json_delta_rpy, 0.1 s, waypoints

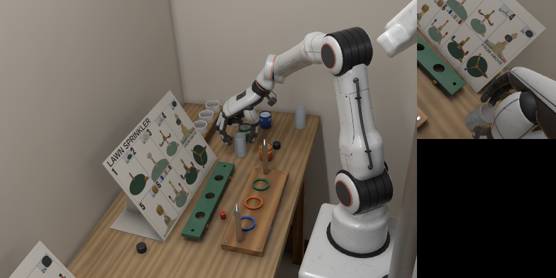R 514 -282 73, 0 0 -100, 96 29 0, 55, tips 21 29 176, 34 105 178, 9 104 178, -14 57 94, -31 55 84. Base. Camera -20 1006 1046, 37 -73 -57, -91 -39 -9

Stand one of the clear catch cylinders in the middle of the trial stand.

{"arm": {"position": {"x": 0.0, "y": 0.4, "z": 0.7}, "grip": 0.33, "thumb": {"thumb_x": 0.0, "thumb_y": 3.0, "thumb_z": 0.0}, "index": {"index_x": 0.0, "index_y": -6.8, "index_z": 0.0}, "middle": {"middle_x": 0.0, "middle_y": -6.2, "middle_z": 0.0}, "ring": {"ring_x": 0.7, "ring_y": 0.3, "ring_z": 0.2}, "little": {"little_x": 0.3, "little_y": 0.0, "little_z": 0.0}}}
